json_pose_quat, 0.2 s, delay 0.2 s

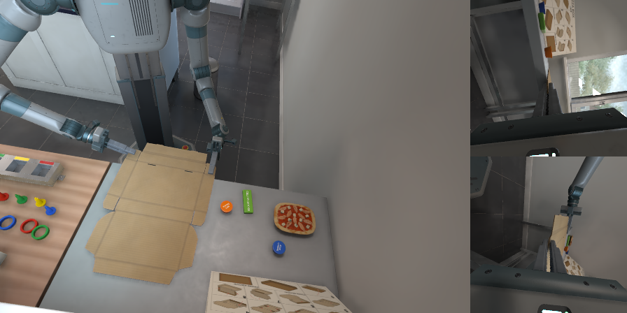R 304 -110 810, 43 82 -37, 17 33 93, 7. L 496 206 802, 89 -46 0, 0 0 100, 2. Base. Camera 1060 -5 1757, -52 29 -80, 34 93 12
{"right": {"position": [0.304, -0.110, 0.810], "rotation": [0.131, 0.197, 0.805, 0.544], "gripper": 0.007}, "left": {"position": [0.496, 0.206, 0.802], "rotation": [0.603, 0.604, 0.369, 0.368], "gripper": 0.002}, "base": [0.000, 0.000, 0.000]}

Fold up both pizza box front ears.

{"right": {"position": [0.305, -0.108, 0.816], "rotation": [0.124, 0.202, 0.831, 0.504], "gripper": 0.006}, "left": {"position": [0.496, 0.206, 0.804], "rotation": [0.581, 0.625, 0.334, 0.402], "gripper": 0.000}}
